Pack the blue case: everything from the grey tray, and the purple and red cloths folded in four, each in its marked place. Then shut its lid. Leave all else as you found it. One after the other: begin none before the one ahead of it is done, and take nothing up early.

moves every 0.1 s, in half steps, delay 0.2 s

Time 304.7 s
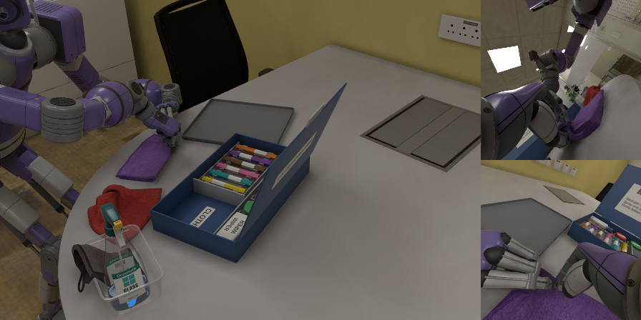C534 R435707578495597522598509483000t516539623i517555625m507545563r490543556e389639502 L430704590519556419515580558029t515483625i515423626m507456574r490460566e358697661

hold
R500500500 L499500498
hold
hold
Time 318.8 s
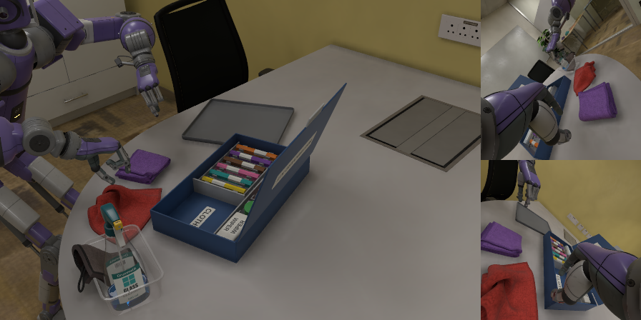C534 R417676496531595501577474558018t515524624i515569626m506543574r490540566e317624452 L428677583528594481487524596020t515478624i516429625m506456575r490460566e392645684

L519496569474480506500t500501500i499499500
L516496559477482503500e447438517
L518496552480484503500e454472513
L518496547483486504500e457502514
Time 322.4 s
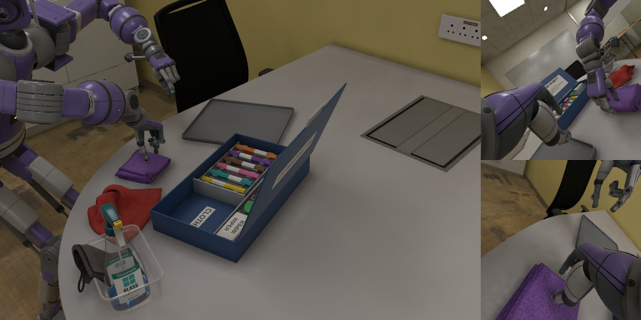C534 R421706566504598483541514590023t515520624i515573626m506543574r490540566e384622491 L435676608532584457462553575022t515479624i515428625m506456575r490460566e362627698

hold
R500502500
R500504500
R500508500
R500510500
R500510500
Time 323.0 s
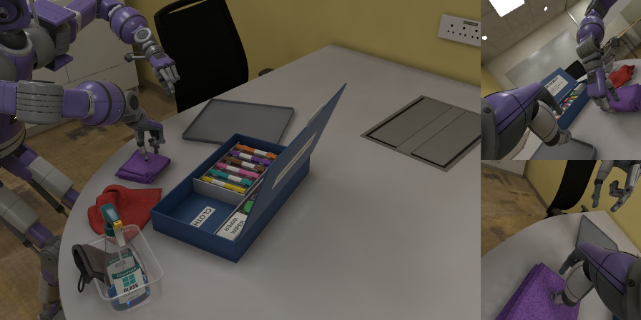C534 R421707566504599483541514590023t515520624i515573626m506543574r490540566e384622491 L435676608532584457462553575022t515479624i515428625m506456575r490460566e362627698

R500508500
R499508498
R499508498
R500508500t501500500
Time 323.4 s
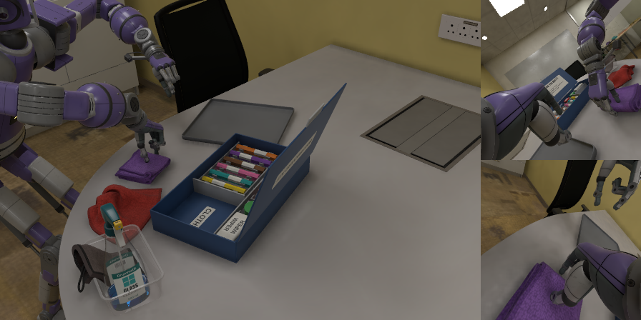C534 R421708566504599483541514590023t515520624i515573626m506543574r490540566e384623491 L435676608532584457462553575022t515479624i515428625m506456575r490460566e362627698

R500506500
hold
R500500500
hold
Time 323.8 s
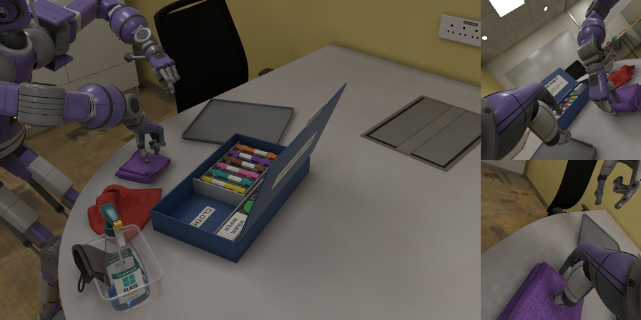C534 R421709566504598483541514590024t514520624i515573626m506543574r490540566e384624491 L435676608532584457462553575022t515479624i515428625m506456575r490460566e362627698

Rt502501501
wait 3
R499504496497500503500t501502500i500499500
R499504493493498503500t501505500i500497500
R498504494493498503500t500506499i500495499
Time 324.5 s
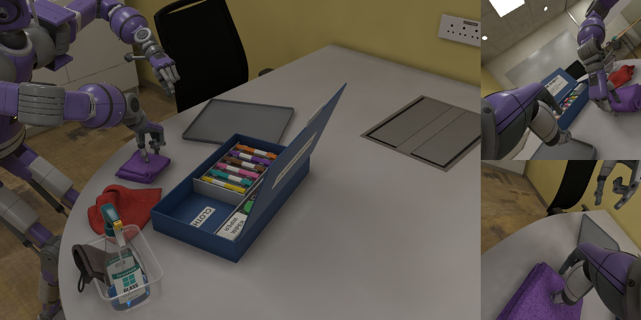C534 R421708566504598483541514590023t515520625i515573626m506543574r490540566e384623492 L435676608532584457462553575022t515479624i515428625m506456575r490460566e362627698

R498504494494500502500t501515497i501486497m500500497r500501498
R498504494494500502500t500503500i500496500m500500501r500501500
R498504494493500503500t501514496i501488497m500500499r500500499
R498504494493500503500t503527490i504476491m500500498r500500497
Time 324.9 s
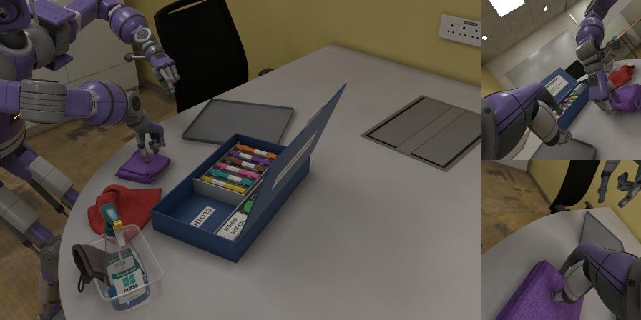C534 R421709565502598478540519590015t515526624i516567625m506543574r490540566e385622493 L435676608532584457462553575022t515479624i515428625m506456575r490460566e362627698

R498504494491500505500t505537483i506465483r500500497
R498502494491500505500m500500497r500500497
R499502496491500505500t505531485m500500497r500500497e504508505
R498502494491500505500i505473485m500500497
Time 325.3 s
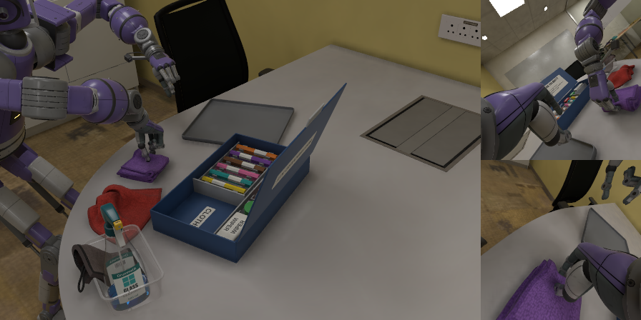C534 R420709564499596473539525589000t515536622i519556622m506543571r490541563e386621495 L435676608532584457462553575022t515479624i515428625m506456575r490460566e362627698

R498502494491500505500t506532484i505472485m500500497r500500497e503510503
R499500496493500503500t506533483i505471484m500500497r500501497
R500500497i506470484m500500497
R499500498497500500500t506534483m500500497r500501498
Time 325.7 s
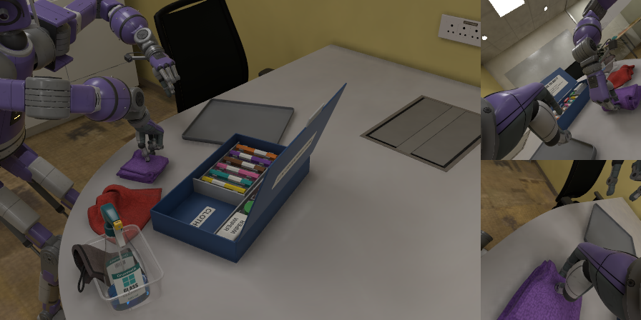C534 R420709563497594467538532587000t513537622i516556623m506543568r490541560e387622496 L435676608532584457462553575022t515479624i515428625m506456575r490460566e362627698

Rr500501498
Rt506535482i506469482m500501498
Rt506536482r500501499
Rt507536481m500501499
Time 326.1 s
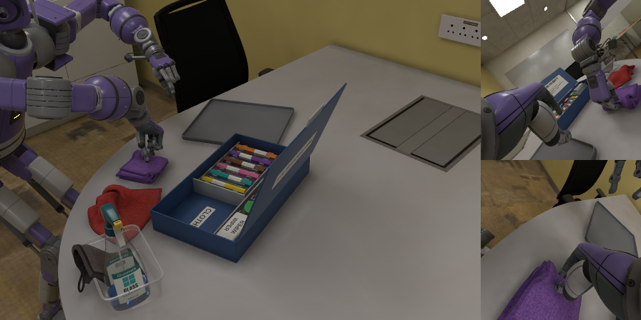C534 R420708562496593465538534586000t513537623i517556623m506544564r490542557e387622497 L435676608532584457462553575022t515479624i515428625m506456575r490460566e362627698

Ri507468482
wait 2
Rt507537481i507467481
hold
Rt507538480
Ri507467480
R502500499t507537481i507468481
R500490497t506534483i506470483
R497478497t506532485i506472485
R496464495t506531485i506473486
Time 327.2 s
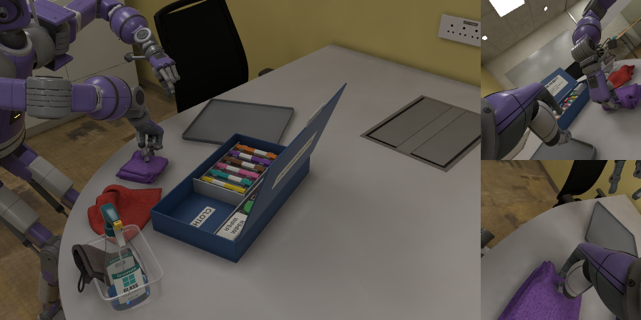C534 R420708562496593465538534586000t513537624i516555624m506545563r490543556e387622497 L435676608532584457462553575022t515479624i515428625m506456575r490460566e362627698

R498452494t505530486i505474487
R497448490
R496446488t505529487
R497448487i505475488
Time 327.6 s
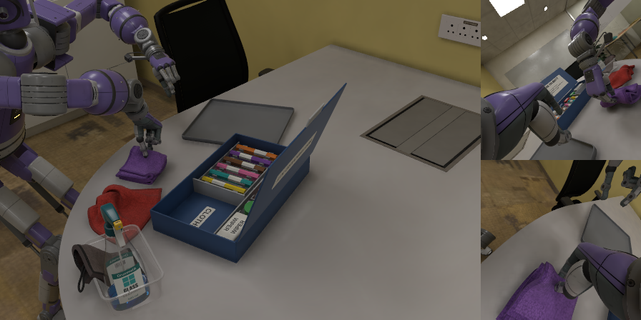C534 R419702561496593465538534586000t513537624i516556624m506545563r490543556e385618495 L435676608532584457462553575022t515479624i515428625m506456575r490460566e362627698

R497448487e483466485
R497450487500502503500
R497446487498504501500
R499448486500504500500
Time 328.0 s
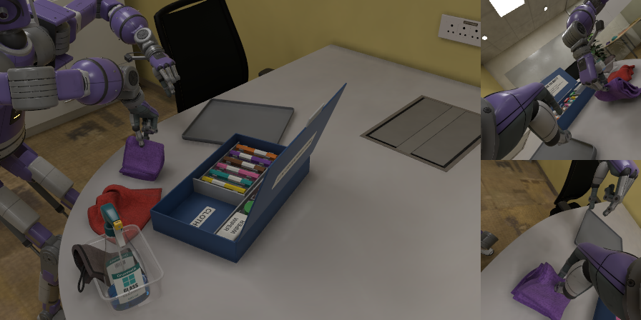C534 R419691559496594465538534586000t513536624i516555624m506545563r490543556e382612491 L435676608532584457462553575022t515479624i515428625m506456575r490460566e362627698

R500448487500504500500t505529487
R503448488500506500500
R504448489500506500500e485470497
R504458492500506500500
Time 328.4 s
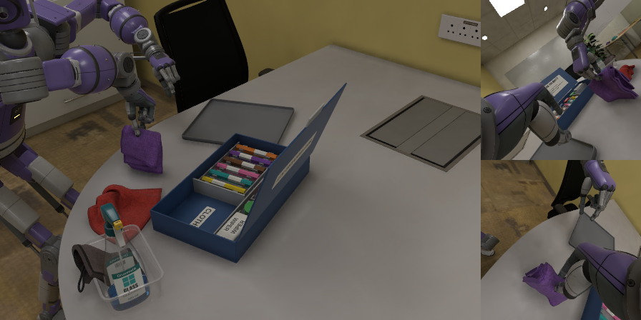C534 R418680556495594465540534585000t513536624i516555624m506545563r490543556e379607488 L435676608532584457462553575022t515479624i515428625m506456575r490460566e362627698

R502470493498504501500
R500484497
hold
hold
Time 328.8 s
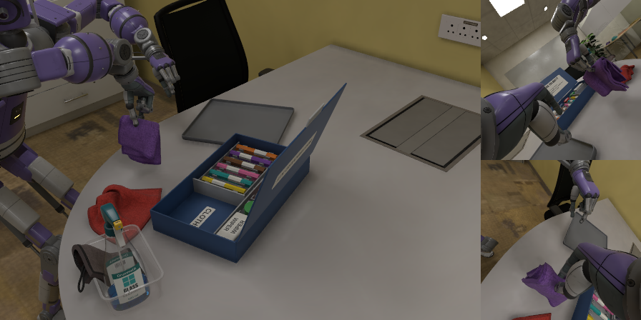C534 R419671554494593465544534583000t513536624i516555624m506545563r490543556e376602488 L435676608532584457462553575022t515479624i515428625m506456575r490460566e362627698

hold
hold
hold
hold
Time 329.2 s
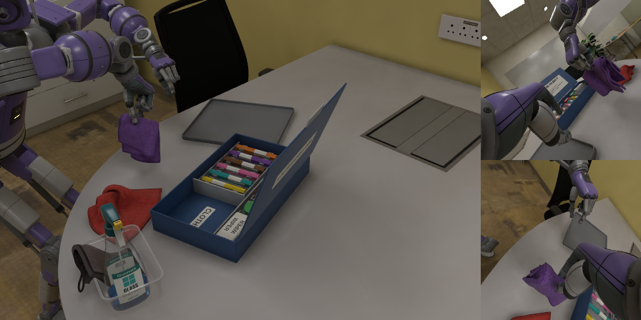C534 R419670554494593465544534583000t513536624i516555624m506545563r490543556e376602488 L435676608532584457462553575022t515479624i515428625m506456575r490460566e362627698

hold
hold
hold
hold
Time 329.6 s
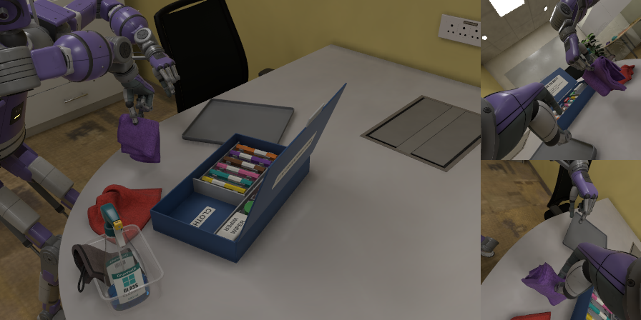C534 R419670554494593465544534583000t513536624i516555624m506545563r490543556e376602488 L435676608532584457462553575022t515479624i515428625m506456575r490460566e362627698

hold
hold
hold
hold
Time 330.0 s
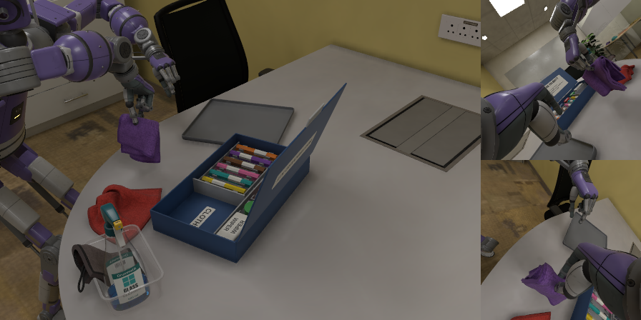C534 R419670554494593465544534583000t513536624i516555624m506545563r490543556e376602488 L435676608532584457462553575022t515479624i515428625m506456575r490460566e362627698

hold
R502498499500502500500
R505494493502506499500
R507486487502512499500
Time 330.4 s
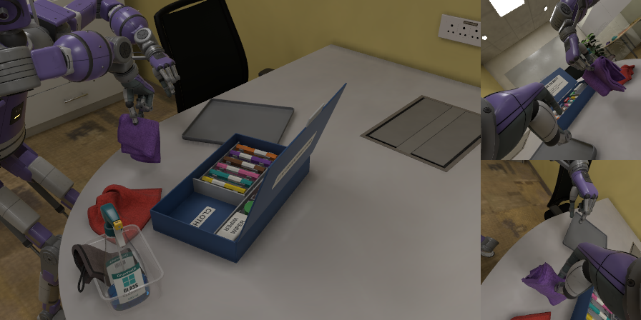C534 R419670554493593465544534583000t513536624i516555624m506545563r490543556e376602488 L435676608532584457462553575022t515479624i515428625m506456575r490460566e362627698

R512478477502520499500
R517474473503526497500
R519472469503528497500
R519470469503528497500
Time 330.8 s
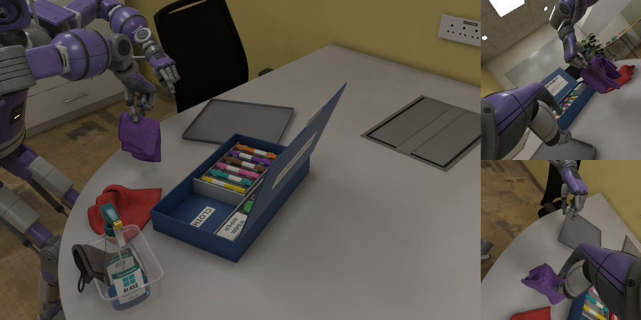C534 R421667551491594467553533578000t512536624i516555624m506545563r490543556e374601486 L435676608532584457462553575022t515479624i515428625m506456575r490460566e362627698

R519470469503528497500
R519472469503528497500e481484489
R519476467502528496500e484484493
R521480465502530496500t507529488e485486494
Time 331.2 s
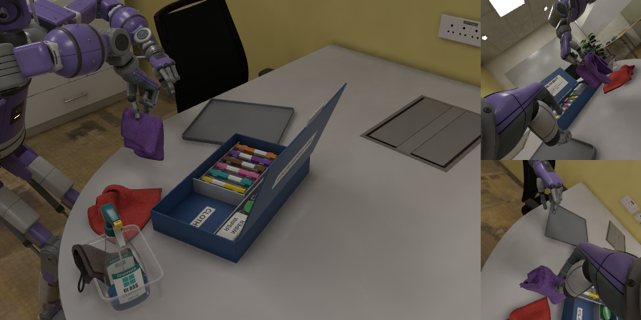C534 R425661545486595472568530567000t511536624i516555624m506545563r490543556e371599483 L435676608532584457462553575022t515479624i515428625m506456575r490460566e362627698

R524488466502528499500
R525492467502528499500e498506494
R525496464499528498500e502516490
R527498463499528498500
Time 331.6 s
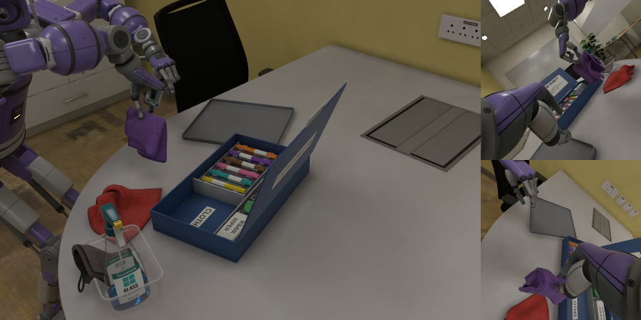C534 R429657538482596477581528551000t510537624i516555624m506545563r490543556e368596482 L435676608532584457462553575022t515479624i515428625m506456575r490460566e362627698

R527500463499528498500
R527500463500528500500
R527500463500530500500
R527500463499530498500
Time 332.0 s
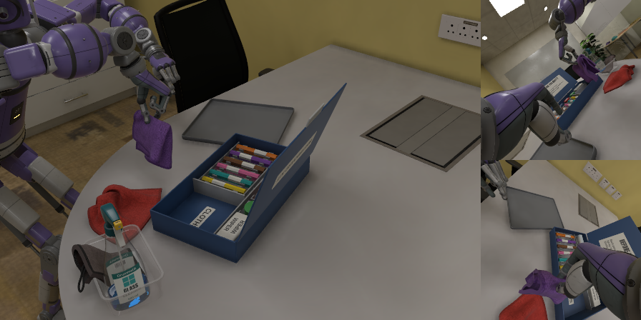C534 R435657530479596480590527534000t509537624i516555624m506545563r490543556e368598480 L435676608532584457462553575022t515479624i515428625m506456575r490460566e362627698

R525498464499528498500
R527498463500528497500
R527500463500528497500e503494507
R526500462499528498500
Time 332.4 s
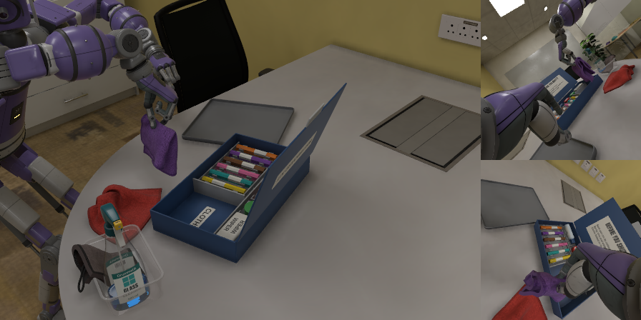C534 R440656523476596485595526514000t508537624i516554624m506545563r490543556e369599481 L435676608532584457462553575022t515479624i515428625m506456575r490460566e362627698

R527498463500528500500
R527498463500528500500
R527500463499528498500
R525500464499528498500
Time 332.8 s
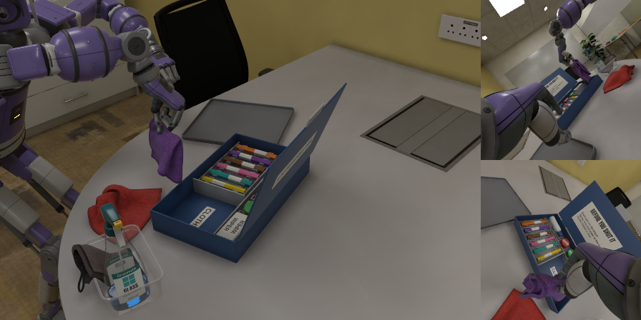C534 R446656515474596491596526494000t508537624i516554624m506545563r490543556e370598482 L435676608532584457462553575022t515479624i515428625m506456575r490460566e362627698

R525500464499530498500
R525498464499528498500
R526498462499528498500t511528488
R526504462500528500500
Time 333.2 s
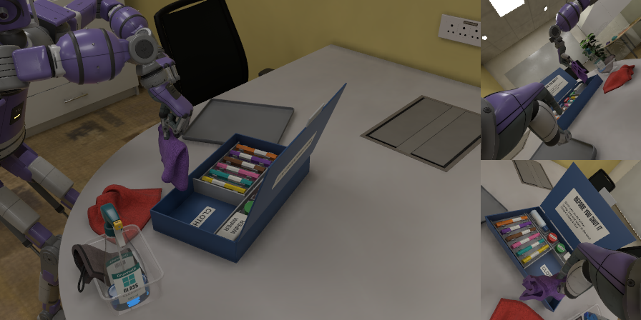C534 R451656508473596496593525474000t507538623i517554624m506545563r490543556e372600484 L435676608532584457462553575022t515479624i515428625m506456575r490460566e362627698

R524518466500528497500
R520534471499524498500
R512550480499518498500e513516507
R505558491
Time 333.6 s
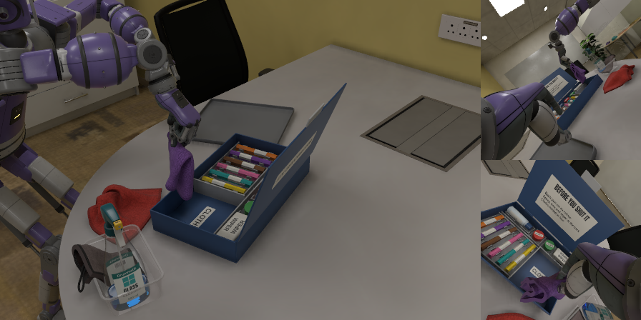C534 R456659500474596502586524456000t506538623i517553624m506545563r490543556e375602487 L435676608532584457462553575022t515479624i515428625m506456575r490460566e362627698

R500552497500502500500
R497540500
R498520501
hold
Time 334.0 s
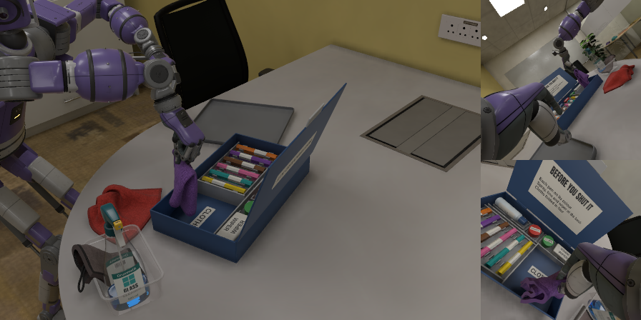C534 R458669498474596503584524451000t506538623i517553624m506545563r490543556e377606487 L435676608532584457462553575022t515479624i515428625m506456575r490460566e362627698

R500500500
hold
hold
hold
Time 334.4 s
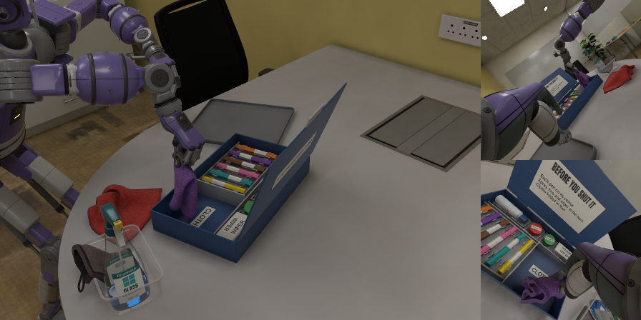C534 R457671499474596503584524451000t506538623i517553624m506545563r490543556e378607487 L435676608532584457462553575022t515479624i515428625m506456575r490460566e362627698

hold
hold
hold
hold
